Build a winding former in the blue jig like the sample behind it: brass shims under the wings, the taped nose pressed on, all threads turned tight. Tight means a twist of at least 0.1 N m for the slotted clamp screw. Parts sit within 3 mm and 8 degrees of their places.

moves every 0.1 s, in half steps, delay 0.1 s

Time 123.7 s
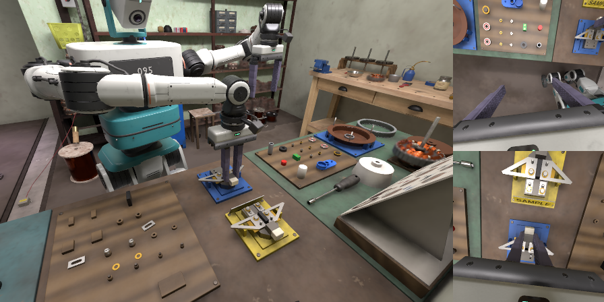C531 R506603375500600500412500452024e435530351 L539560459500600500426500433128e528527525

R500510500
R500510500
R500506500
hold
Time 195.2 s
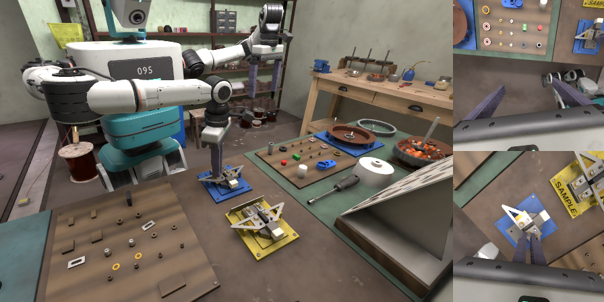C531 R495604383500600500463500407010e430532345 L539560459500600500426500433128e528527525

R505500507500610500500
R506500505500612500500
R506500505500612498500
R506500503500610498500
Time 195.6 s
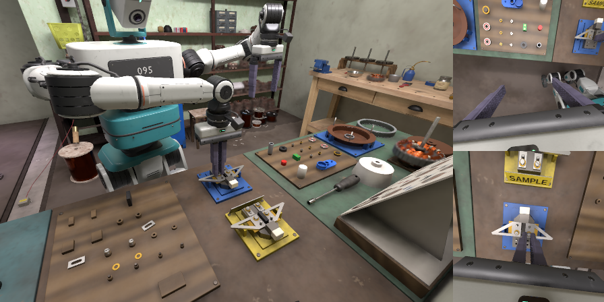C531 R496604384500600499406499465009e432530347 L539560459500600500426500433128e528527525

R506500501502610498500
R506500501502602500506
R504500500500562500500
R500500502500512500500
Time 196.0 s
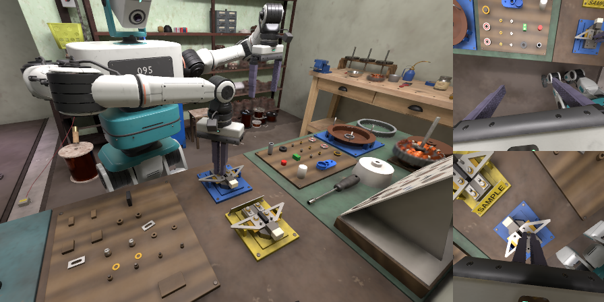C531 R498605384500600500410500544009e432529348 L539560459500600500426500433128e528527525

R498500502500456500500
R496500500500414500500
R494500499500396500500
R494500499500390500500
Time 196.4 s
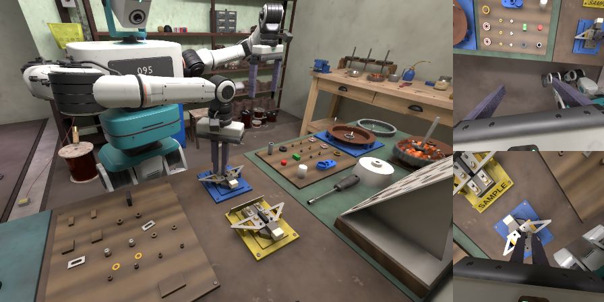C531 R497605384500600500402500520015e432530348 L539560459500600500426500433128e528527525

R494500497500390500500
R494500495500390500500
R494500495500390500500
R496500496500390500500
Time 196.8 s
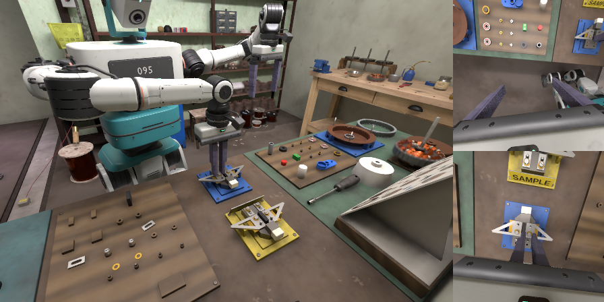C531 R496604384500600500419500441015e431531346 L539560459500600500426500433128e528527525

R496500496500388500500
R498500496500396500493
R498500496498438500500
R500500498498488500500
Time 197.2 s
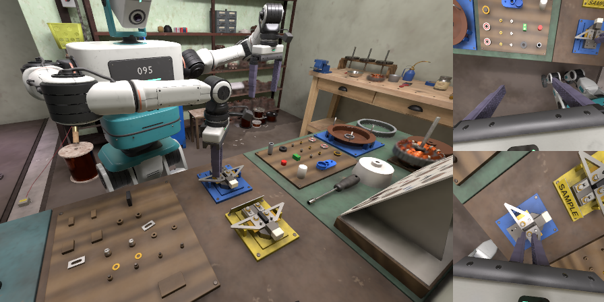C531 R495604383500600501487501401015e430533345 L539560459500600500426500433128e528527525

R500500502500544502500e504492504
R501500506500586500500
R503500508500604500497
R503500506502610500500
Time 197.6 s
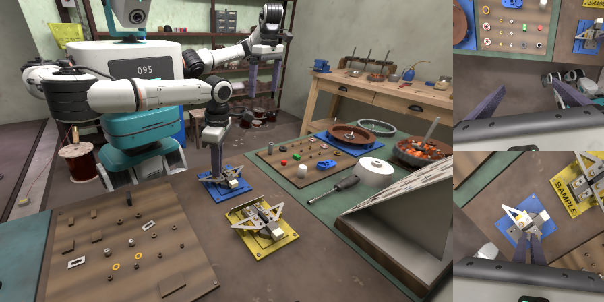C531 R495604383500600499463499407010e430532345 L539560459500600500426500433128e528526525

R505500507502610500500
R506500505500610500500
R506500505500610498500
R506500503500612498500e502488504
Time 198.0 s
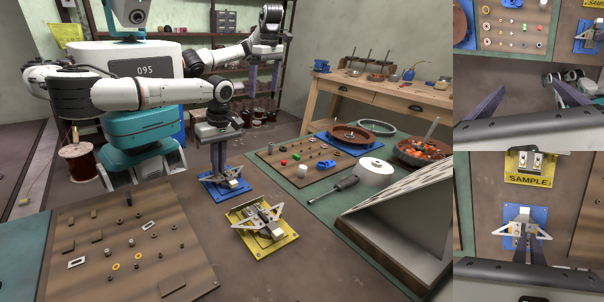C531 R496604384500600500407499464009e432531347 L539560459500600500426500433128e528527525

R506500503502612498500
R506500501502602500500
R504500500500564500500
hold
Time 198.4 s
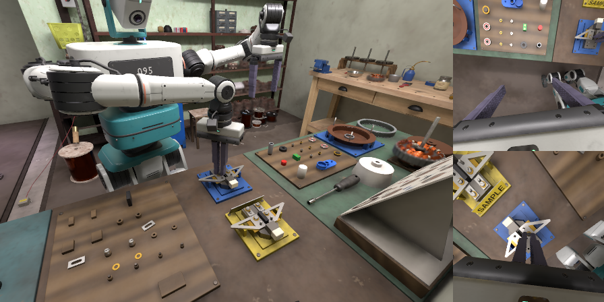C531 R497604384500600500410500544009e432529348 L539560459500600500426500433128e529527525

hold
hold
R500500502502500500506
hold
hold
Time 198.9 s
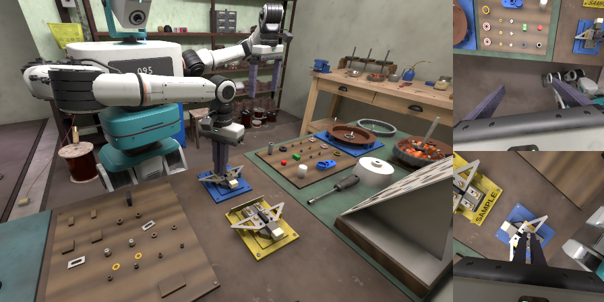C531 R498604384500600499415500553009e432529348 L539560459500600500426500433128e528527525

hold
hold
hold
R498500500500474500500
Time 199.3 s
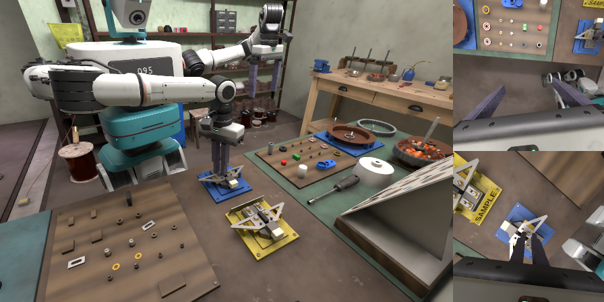C531 R498604384500600500415500553015e432529348 L539560459500600500426500433128e528527525

R496500502500430500500
R496500502500400500500
R494500497500390500500
R494500497500390500500
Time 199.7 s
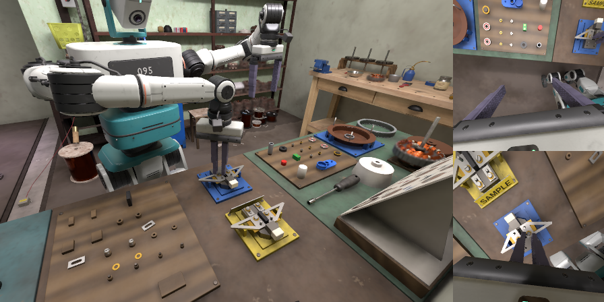C531 R497605384500600500401500511015e432530347 L539560459500600500426500433128e528527525

R494500497500390500500
R494500497500390500500
R494500495500390500500
R496500496500388500500
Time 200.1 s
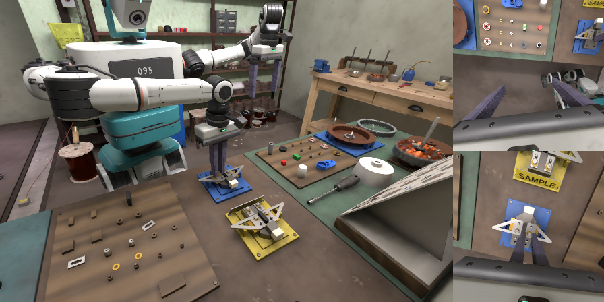C531 R496604384500600500425500433015e431532346 L539560459500600500426500433128e528527525

R499500494500388500500
R498500496498416500493
R500500498498462500500
R500500502500516500500
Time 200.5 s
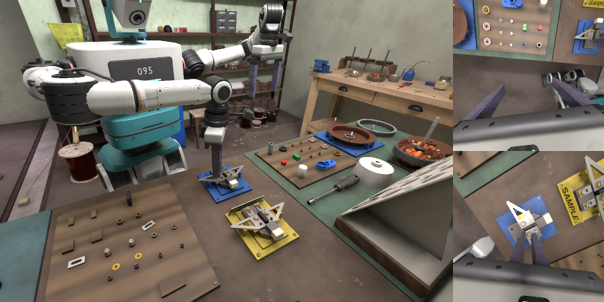C531 R495604383500600500492500400015e430533345 L539560459500600500426500433128e528527525

R502500504500568500500e504490504
R501500508502598500497
R503500508502608500500
R503500506502610500500
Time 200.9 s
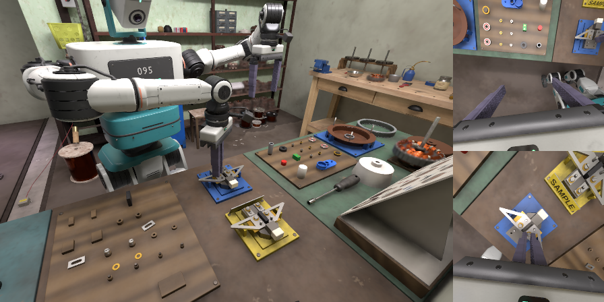C531 R495604383500600499454500411010e431531346 L539560459500600500426500433128e528527525

R505500507500610500500
R506500505500610500500
R506500505502610498500
R506500503502612498500
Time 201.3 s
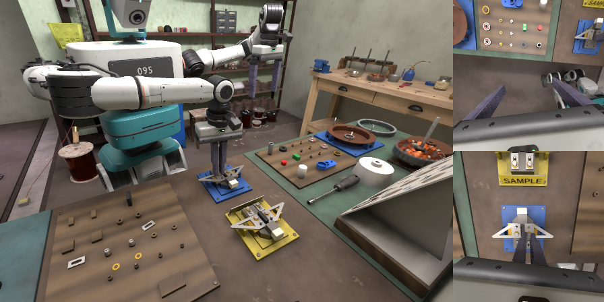C531 R496604384500600499403499474010e432530347 L539560459500600500426500433128e528527525

R506500503500612500500
R504500500500584500506
R502500502
R500500504502484498500
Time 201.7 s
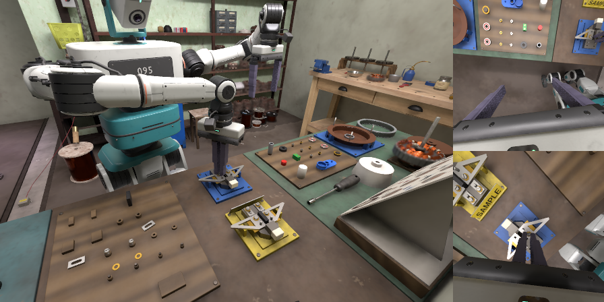C531 R498604384500600499412500548009e432530348 L539560459500600500426500433128e528527525

R498500504502432500500e496496498
R494500501500402500500
R494500499500392500500
R494500497500390500500
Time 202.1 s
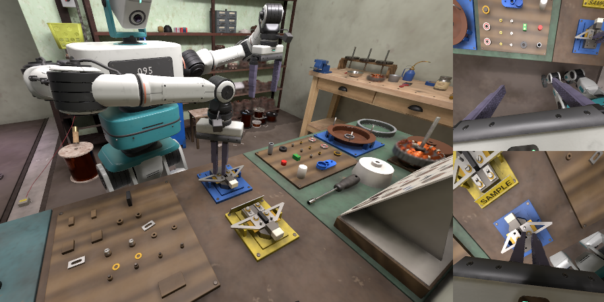C531 R497604384500600500401500511015e432529347 L539560459500600500426500433128e528527525

R494500497500390500500
R494500497500388500500
R496500496500388500500
R497500494500390500500
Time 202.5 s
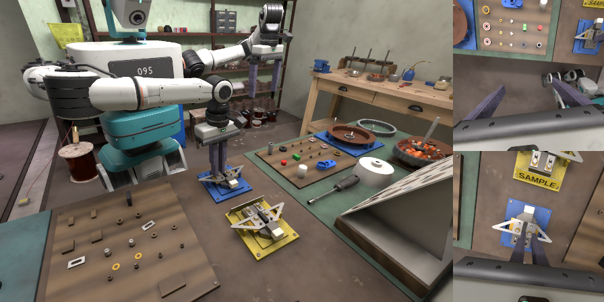C531 R496604384500600500426500433015e431531346 L539560459500600500426500433128e528527525

R497500494498390500500
R498500496498416500493
R500500498500462500500
R502500500500516500500
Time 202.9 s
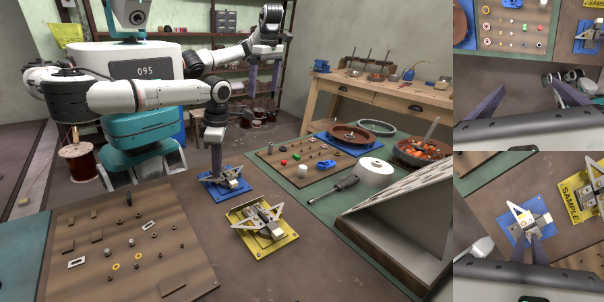C531 R495604383500600500492500400015e430532345 L539560459500600500426500433128e528527525

R502500504500568500500
R501500506500598500500
R503500508500608500497
R503500506502610500500
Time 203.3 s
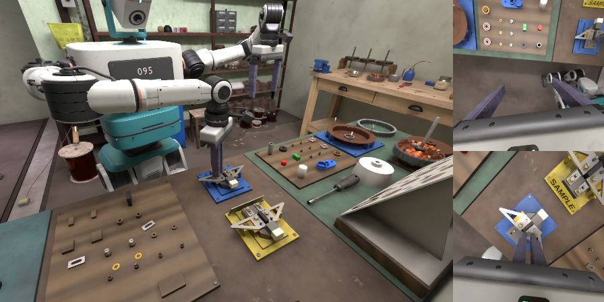C531 R495605383500600499454500411010e430532345 L539560459500600500426500433128e529527525

R505500507502610500500e502488504
R506500505502610500500
R506500505500610500500
R506500503500610500500
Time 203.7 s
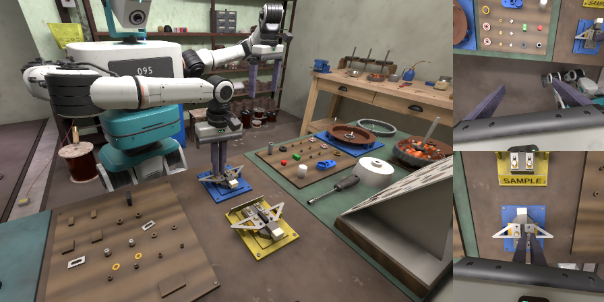C531 R496605384500600500403500474009e432530347 L539560459500600500426500433128e528527525

R506500503500610498500
R506498503500586498500
R502498502502542498500
hold
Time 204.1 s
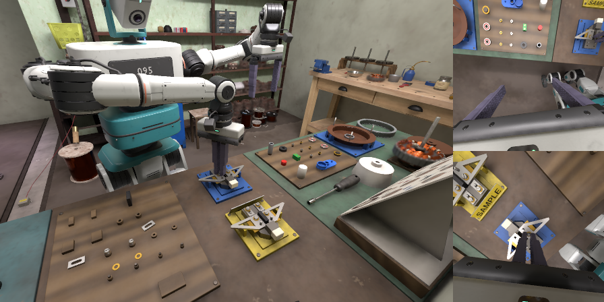C531 R498605384500600499413500549009e432529348 L539560459500600500426500433128e528527525

hold
R500498504500498500506
hold
hold
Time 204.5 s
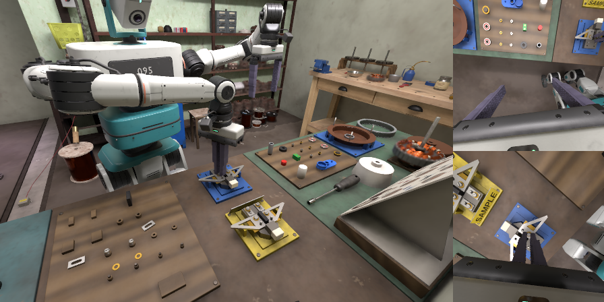C531 R498605384500600500415500553009e432529348 L539560459500600500426500433128e528527525

R500500500
R500500498500492500500
R498500498500454500500
R496500500500412500500
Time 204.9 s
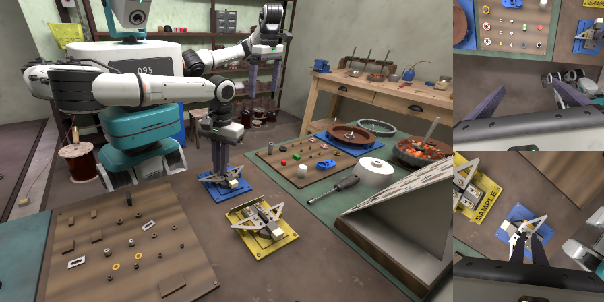C531 R498604384500600500414500551015e432529348 L539560459500600500426500433128e528527525

R494502501500392500500
R494500499500390500500
R494500497500390502500
R494500497500398502484
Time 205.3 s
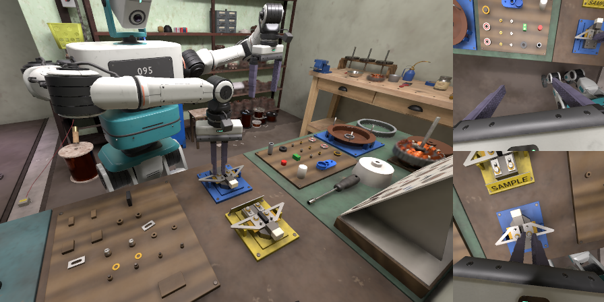C531 R497604384501600500402501479015e431530347 L539560459500600500426500433128e528527525

R496500500500436500500
R498500500500476500500
hold
hold
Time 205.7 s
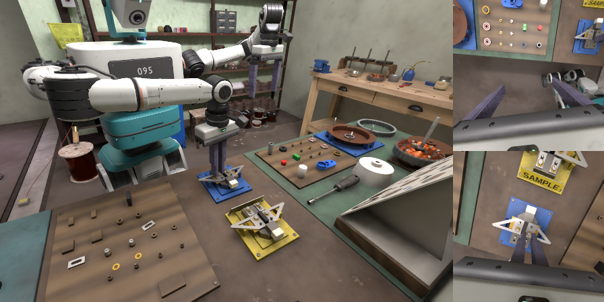C531 R496604384500600500424500435010e431531346 L539560459500600500426500433128e528527525

hold
R502500500500508500500
R504500502500548500500
R506500503500588500500
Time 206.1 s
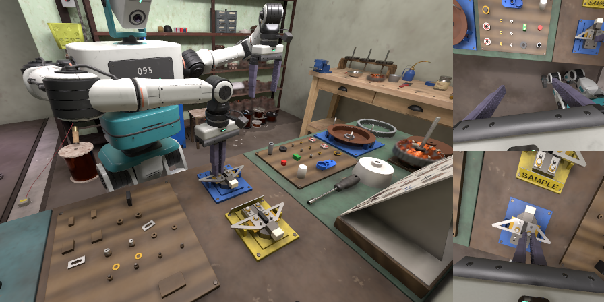C531 R496604384500600500420500441009e431531346 L539560459500600500426500433128e528527525

R508500503500606500500
R508500501500610500500
R506500501500612500500e502486504
R506500499500604498500
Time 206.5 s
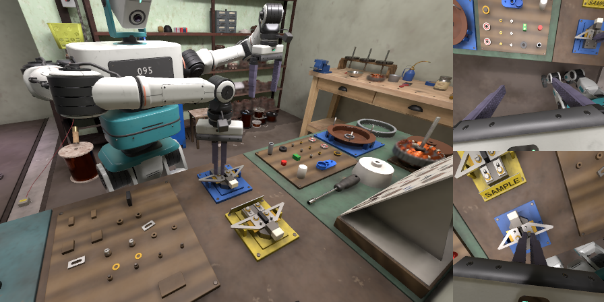C531 R497604384499600500401499516009e432531347 L539560459500600500426500433128e528527525

R502500498498564500500
R500500498500524500500
hold
hold
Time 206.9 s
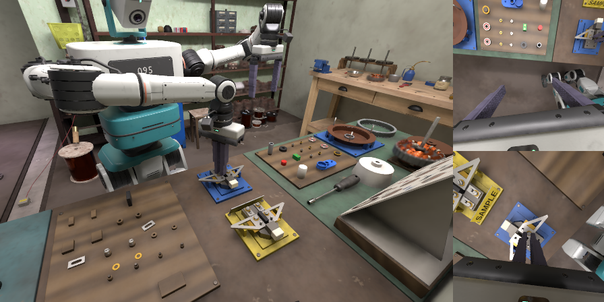C531 R498604384500600500415500552009e432529348 L539560459500600500426500433128e528527525

R498500500500500500510
R498500500500500500506
hold
hold
hold
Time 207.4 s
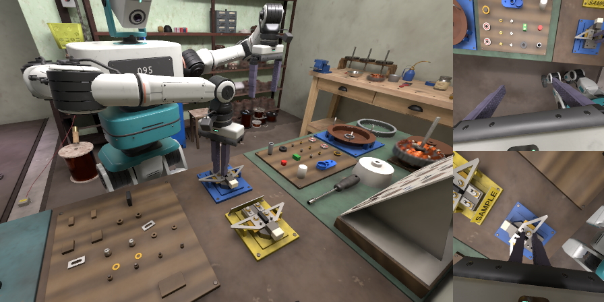C531 R498604384500600500415500552019e432529348 L539560459500600500426500433128e528527525

hold
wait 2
R498500502498454500500
R496500502498408500500
R494500501500390500500
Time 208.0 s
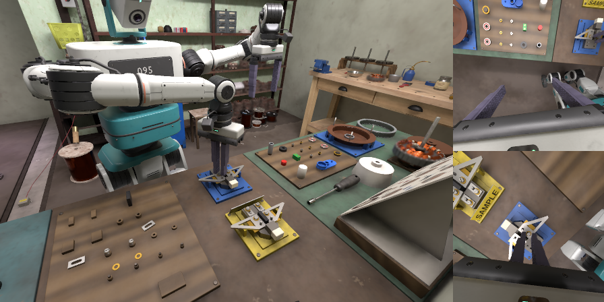C531 R497604384500600500409500540015e432529347 L539560459500600500426500433128e528527525

R494500499500390502500
R494500497500390502500
R494500497500388500500
R494500495500388500500
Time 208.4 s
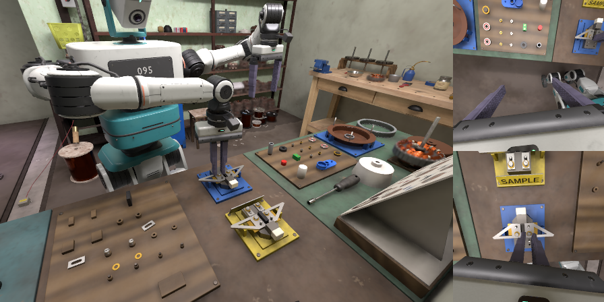C531 R496604384500600500408500460015e431531347 L539560459500600500426500433128e528527525

R496500496500390500500
R498500496500390500500
R499500494500398500485
R498500496500436500500
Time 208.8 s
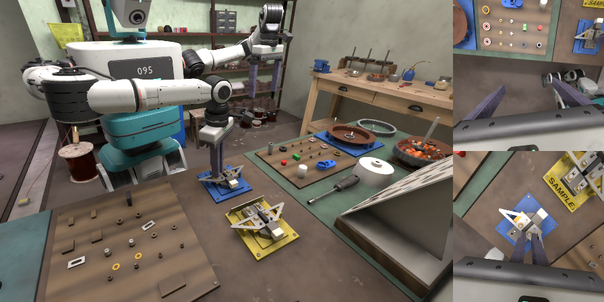C531 R495604383500600500469500405015e430532345 L539560459500600500426500433128e528527525

hold
R500502500498496500500
hold
hold
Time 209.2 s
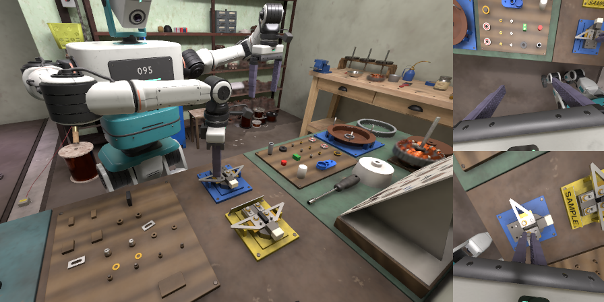C531 R495604382500600500497500400009e430533345 L539560459500600500426500433128e528527525

R500500502500508500500
R502500504500546500500
R501500508502588500500
R501500508502608500500
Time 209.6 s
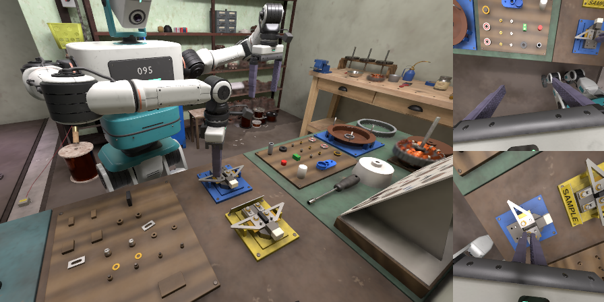C531 R495604383500600499483499401009e430532345 L539560459500600500426500433128e528527525

R503500508502610500500e505490507
R505500507502612500500
R506500505500612500500
R508500503500612498500
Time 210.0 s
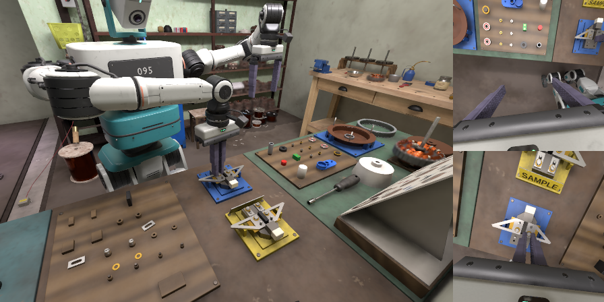C531 R496604384500600500416500445010e431531346 L539560459500600500426500433128e528527525

R508500501500612498500
R506500499500612498500
R506500499500604500500
R502500498500564500500
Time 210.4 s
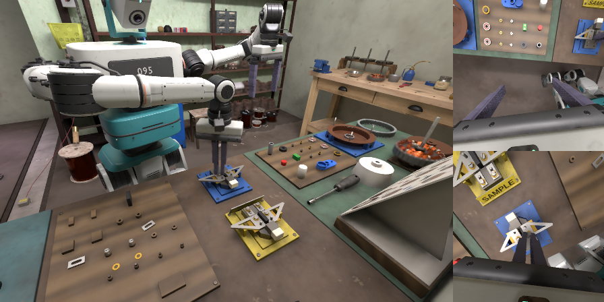C531 R497604384500600500403500526009e432530348 L539560459500600500426500433128e528527525

R500500498500524500500
hold
hold
R498500500500500500510
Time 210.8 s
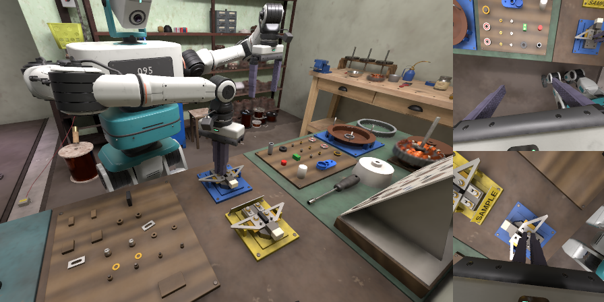C531 R498604384500600500415500552009e432529348 L539560459500600500426500433128e528527525

R498500500500500500506
hold
hold
hold
hold
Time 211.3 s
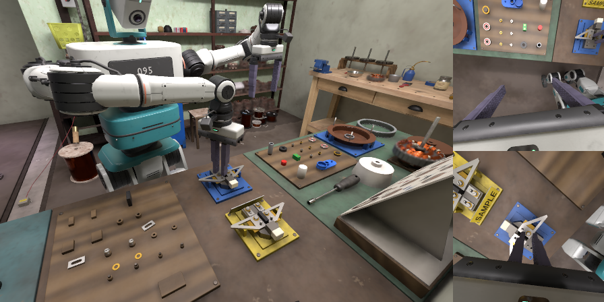C531 R498604384500600500415500552015e432529348 L539560459500600500426500433128e528527525

hold
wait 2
R498498500500462500500
R496494502500428500500
R498488502500448500500
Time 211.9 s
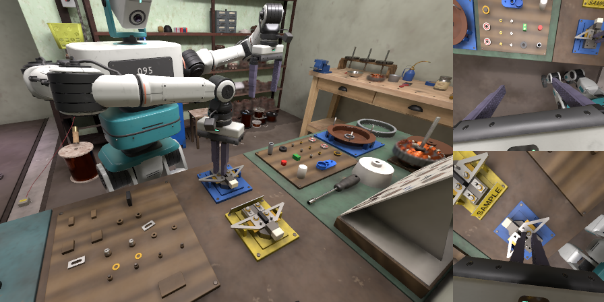C531 R497604384500600500406500535015e432529348 L539560459500600500426500433128e528527525

R498482500500482500511
R493476491500502500500
R482474480500512500500
R463474463500520500500
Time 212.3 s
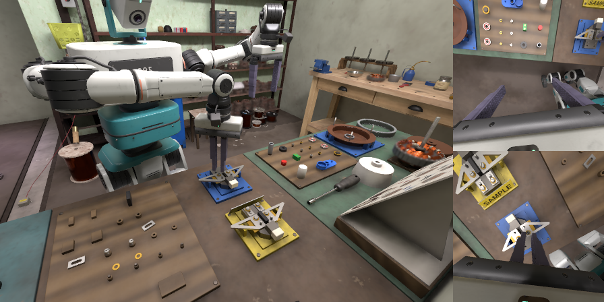C531 R496600383500600500403500522025e431528347 L539560459500600500426500433128e528527525

R445478443500522500500
R429484423500524502500e423480445
R419490413502524502500
R416496410500524500500
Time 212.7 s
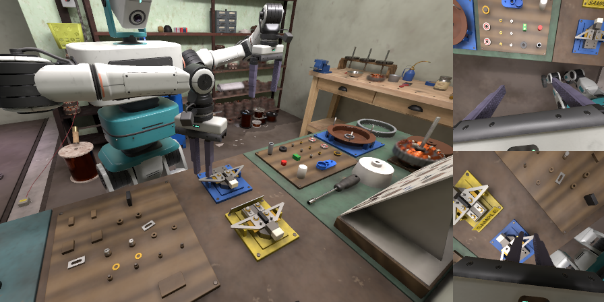C531 R483595369501600500408501539026e418524337 L539560459500600500426500433128e528527525

R414502410500524502500
R414506408500524502500
R416510410500524502500
R426516425500524502500
